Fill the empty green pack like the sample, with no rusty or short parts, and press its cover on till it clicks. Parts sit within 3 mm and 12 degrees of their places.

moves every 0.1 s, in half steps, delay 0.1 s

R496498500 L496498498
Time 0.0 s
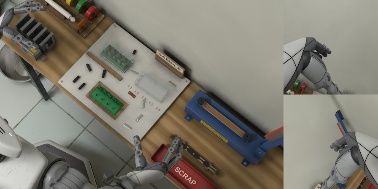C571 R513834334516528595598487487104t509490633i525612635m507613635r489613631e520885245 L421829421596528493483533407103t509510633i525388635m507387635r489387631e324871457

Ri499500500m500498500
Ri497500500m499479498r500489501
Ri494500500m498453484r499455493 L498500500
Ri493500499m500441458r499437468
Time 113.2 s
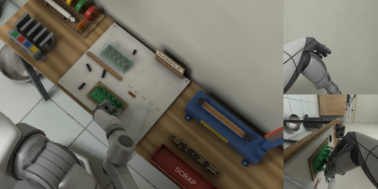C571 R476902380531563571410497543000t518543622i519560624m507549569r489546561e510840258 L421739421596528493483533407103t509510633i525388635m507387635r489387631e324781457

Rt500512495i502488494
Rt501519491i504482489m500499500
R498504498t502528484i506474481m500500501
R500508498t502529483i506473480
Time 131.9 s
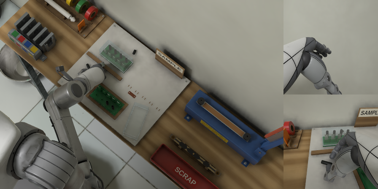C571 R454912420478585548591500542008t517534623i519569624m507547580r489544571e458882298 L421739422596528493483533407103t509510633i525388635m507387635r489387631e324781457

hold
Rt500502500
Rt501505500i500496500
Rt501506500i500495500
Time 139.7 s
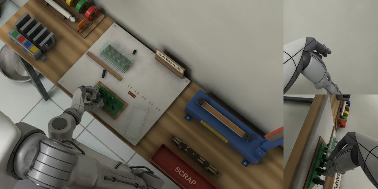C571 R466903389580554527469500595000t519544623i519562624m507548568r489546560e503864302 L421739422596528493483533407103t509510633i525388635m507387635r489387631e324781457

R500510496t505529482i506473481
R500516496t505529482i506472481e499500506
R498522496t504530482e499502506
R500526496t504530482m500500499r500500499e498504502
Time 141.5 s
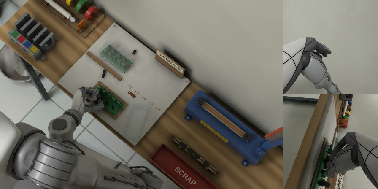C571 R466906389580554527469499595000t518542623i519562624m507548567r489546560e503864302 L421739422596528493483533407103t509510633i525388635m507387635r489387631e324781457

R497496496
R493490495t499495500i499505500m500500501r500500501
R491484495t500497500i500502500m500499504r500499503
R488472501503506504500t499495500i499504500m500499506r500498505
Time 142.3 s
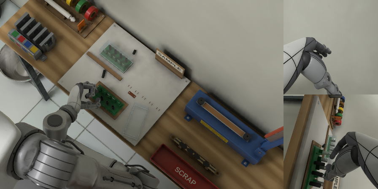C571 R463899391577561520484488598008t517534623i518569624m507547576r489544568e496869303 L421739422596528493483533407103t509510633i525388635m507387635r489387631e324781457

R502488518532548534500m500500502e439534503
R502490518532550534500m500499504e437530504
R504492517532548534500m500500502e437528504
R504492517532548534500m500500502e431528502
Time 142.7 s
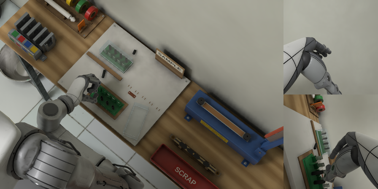C571 R463897395565576509526467591007t517533623i518568624m507546579r489543571e482876304 L421739422596528493483533407103t509510633i525388635m507387635r489387631e324781457

R504494515532548534500e410530491
R504496515532550534500e408526495
R504498515532550534500
R506498515532548534500
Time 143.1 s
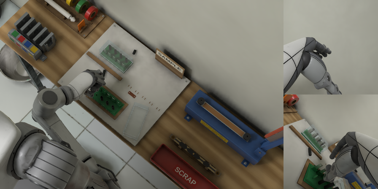C571 R464897398545589509565460564008t517533623i518568624m507547580r489543571e464881303 L421739422596528493483533407103t509510633i525388635m507387635r489387631e324781457

R506498515532548534500
R506500513532548534500
R506504513530548534500e445504521
R506504513530548532500e459502525
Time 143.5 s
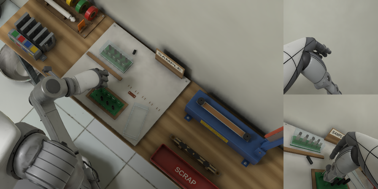C571 R464897402525595518592470527008t517533623i518568624m507547580r489543571e450883306 L421739422596528493483533407103t509510633i525388635m507387635r489387631e324781457

R506506513530548532500e457500525
R506508513529542530500
R506510513523536525500
R504516515516526518500e483498520
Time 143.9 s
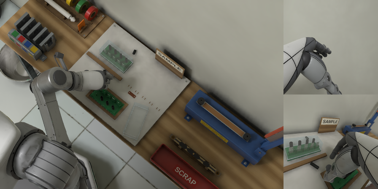C571 R465899406511594532599491490008t517533623i518568624m507547580r489543571e440883310 L421739422596528493483533407103t509510633i525388635m507387635r489387631e324781457

R504520517511516511500e502500518
R505514511505508507500
hold
hold
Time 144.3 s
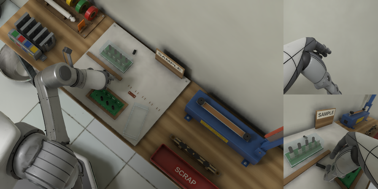C571 R466902410508592537598501479008t517533623i518568624m507547580r489543571e440883313 L421739422596528493483533407103t509510633i525388635m507387635r489387631e324781457

hold
R501514506502500498500
R504528515502502498500
R506534517502504498500e521500513
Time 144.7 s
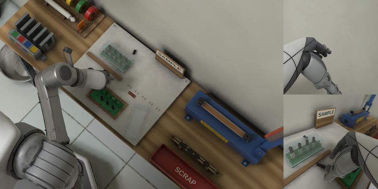C571 R466904411508592538598500478008t517533623i518568624m507547580r489543571e440883313 L421739422596528493483533407103t509510633i525388635m507387635r489387631e324781457

R505534513502504500500e535500512
R503528504502502500500e528500505
R502518500
R500508498
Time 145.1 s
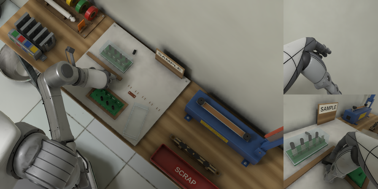C571 R466911413510592539597500476008t517533623i518568624m507547580r489543571e445883315 L421739422596528493483533407103t509510633i525388635m507387635r489387631e324781457

hold
hold
Rt500503500i500498500
Rt501506500i501495500
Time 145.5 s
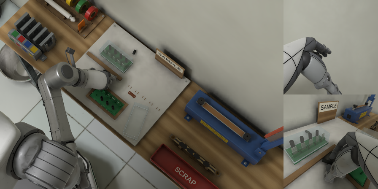C571 R466912413510592539597500476007t517534623i518568624m507547580r489543571e445883314 L421739422596528493483533407103t509510633i525388635m507387635r489387631e324781457

Ri501495500
Rt501506500i501495500
Rt501506500i500495500
Rt501506500i500495500
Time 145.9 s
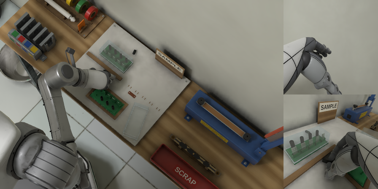C571 R466912413510592539597500477000t518541623i519562624m507547580r489543571e445883314 L421739422596528493483533407103t509510633i525388635m507387635r489387631e324781457

R500498498t500502499i500499499
R500496498t500504498i501496498m500500499
R500492498t500506497i501493496m500500496r500500497
R502486498t500506498i501494497
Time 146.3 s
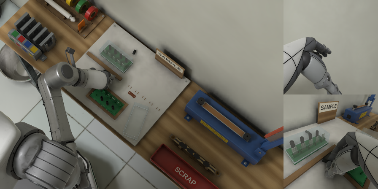C571 R466911414510592539597500477000t518542623i519561624m507547579r489544570e445883315 L421739422596528493483533407103t509510633i525388635m507387635r489387631e324781457

R502482498t501507497i501494497m500500496r500500497
R500478498t500507497m500500497r500500497
R500478496t501507497m500500497r500500497
R500480498t501507498m500500497r500500497
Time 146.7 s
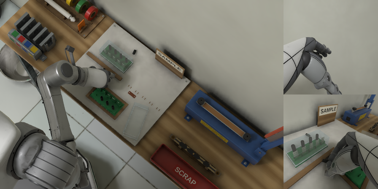C571 R466907413510592539597500477000t518543623i519560623m507547574r489544566e445883315 L421739422596528493483533407103t509510633i525388635m507387635r489387631e324781457

R500482498t500507498m500500497r500501497
hold
Rt500506497m500500497r500501497
R500498498
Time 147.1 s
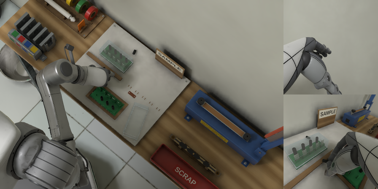C571 R466905414510592539597500476000t518543623i519560624m507547571r489545563e444882316 L421739422596528493483533407103t509510633i525388635m507387635r489387631e324781457

hold
R500496496t500506497m500501498r500501499
R499484490497496496500
R496470485492488487500e520500500
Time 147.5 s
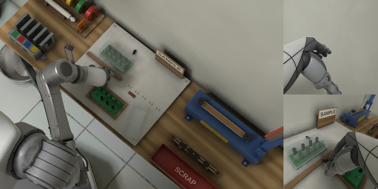C571 R466903413510592538597498478000t518543623i519560623m507548568r489546561e445883316 L421739422596528493483533407103t509510633i525388635m507387635r489387631e324781457

R494470483483474476500e538500499
R494478481476464467500e551498494
R492484481472458464500e555496495
R492488483470456462500e559494495
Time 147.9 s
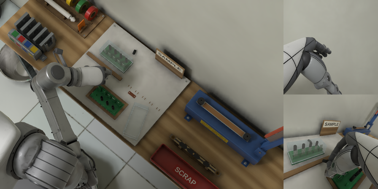C571 R465898409523593527597475504000t518543623i519560623m507548568r489546561e454882314 L421739422596528493483533407103t509510633i525388635m507387635r489387631e324781457

R492492483471456460500e559494495
R492492483471456460500e555492495
R492494483470456462500e529496479
R492496483470458462500t500507498m500501500r499501499e506500465
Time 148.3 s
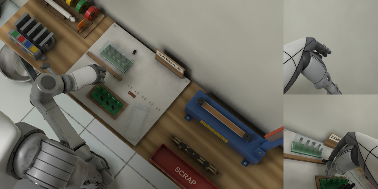C571 R464897405544588517578453542000t518543623i519560623m507548568r489546561e465881312 L421739422596528493483533407103t509510633i525388635m507387635r489387631e324781457

R492496481470458462500t500507498e520496468
R492496481470456462500t500507497
R492500483470456462500t500507497
R494500483472456462500t500506497
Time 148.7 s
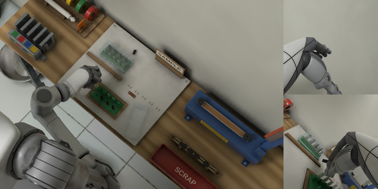C571 R463896402563576515544449574000t518543623i519560623m507549568r488547560e472879306 L421739422596528493483533407103t509510633i525388635m507387635r489387631e324781457

R494500481472456462500t500506497
R494502479470456462500t500506497e569476494
R494502479471456460500t500507497e569472498
R494504479470456462500t500507497e565470498
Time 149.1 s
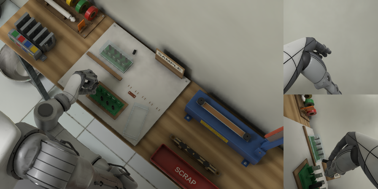C571 R462895398577559524502461592000t518543623i519560623m507549568r488547560e486874304 L421739422596528493483533407103t509510633i525388635m507387635r489387631e324781457

R494504479472460464500t500507497e559468497
R496506479474462467500t500507497e555470499
R496508481477466471500t500507497e546472500
R498510484481472475500t500507497e538476501
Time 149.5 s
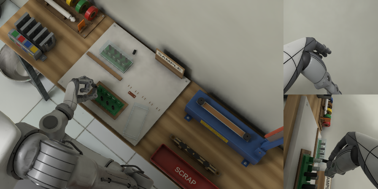C571 R461896395582544536468483593000t518543623i519560623m507549568r488547560e498868303 L421739422596528493483533407103t509510633i525388635m507387635r489387631e324781457

R498516486486482484500t500507497
R497520488493490491500t500507497
R499512492t500507497i501495498
R498504496t500507497
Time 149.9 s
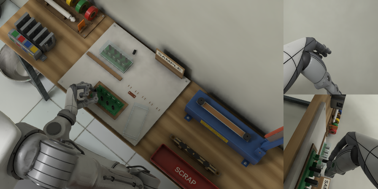C571 R461899393582539541458492590000t518543623i519560623m507549568r488547560e501866303 L421739422596528493483533407103t509510633i525388635m507387635r489387631e324781457

Rt500507497
Rt500507497
Rt500506498
R500502500t500506498
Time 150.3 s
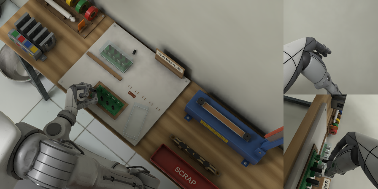C571 R461900393582540541458492590000t518543623i519561624m507549568r488547560e501866303 L421739422596528493483533407103t509510633i525388635m507387635r489387631e324781457

R500504500500498502500t500506498
R500504500t500506497
R500504498t500506497
R500504498t500506497
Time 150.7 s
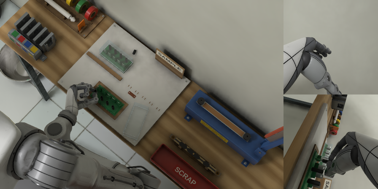C571 R461901393581540542457492590000t518543623i519561624m507549568r488547560e501866302 L421739422596528493483533407103t509510633i525388635m507387635r489387631e324781457

R498504498t500506497
R498504498t500506497
Rt500506498
R500502498t500506498
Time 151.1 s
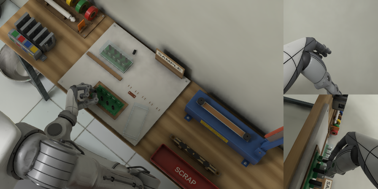C571 R460902393581540542457492590000t518543622i519561624m507549568r488547560e501866302 L421739422596528493483533407103t509510633i525388635m507387635r489387631e324781457

R500504498t500506498
Rt500506497
Rt500506497
Rt500506497
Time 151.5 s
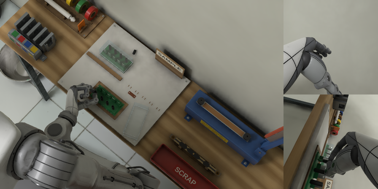C571 R460902393581540542457492590000t518543622i519561624m507549568r488547560e501866302 L421739422596528493483533407103t509510633i525388635m507387635r489387631e324781457

Rt500506498
Rt500508497i501493497
R500502496t500511495i501490495m500500501r501500501
R500506496t500512495i502489495
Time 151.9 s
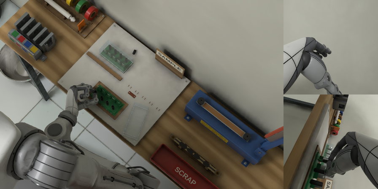C571 R461902393581540542458492590000t518543622i519560624m507549568r489547560e501866302 L421739422596528493483533407103t509510633i525388635m507387635r489387631e324781457

R500508496t500512495
R500508498t500512495
Rt500512495i502489494m500500499r500500499
Rt500512495
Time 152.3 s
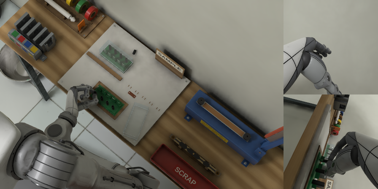C571 R460903393581540542457492590000t519544622i520560624m507549568r489547561e500866302 L421739421596528493483533407103t509510633i525388635m507387635r489387631e324781457

Rt500512495i501489494
Rt500512495
Rt501515493i502486492m500500501r500500501
R502502498t502524487i505478485
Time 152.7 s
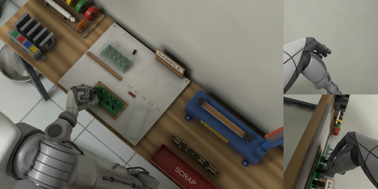C571 R460904393581540542457492590000t518543622i519560624m507549568r489547560e500866302 L421739422596528493483533407103t509510633i525388635m507387635r489387631e324781457

R502504498t503529483i506473480
R502510498t503529483i505472480
R502514498t503530483
R502518498t503530483m500500499
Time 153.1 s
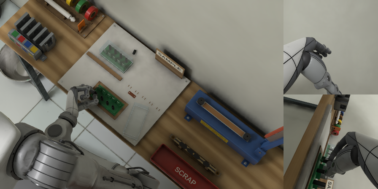C571 R460905393581540542457492590000t518543623i519560624m507549568r489547561e500866302 L421739421596528493483533407103t509510633i525388635m507387635r489387631e324781457

R502520498t503530483
R502520496t503530482r500500499
R502520496t503530482
R500522496t504530482e499500506
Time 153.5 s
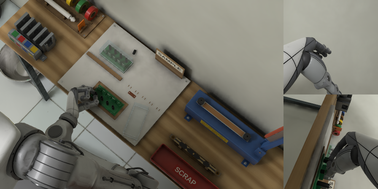C571 R461907393581540542457491590000t518543623i519561624m507549568r489547560e500866302 L421739421596528493483533407103t509510633i525388635m507387635r489387631e324781457

R499522494t504530482i507472479
R502516496t504531482
Rt504531482
Rt504531482
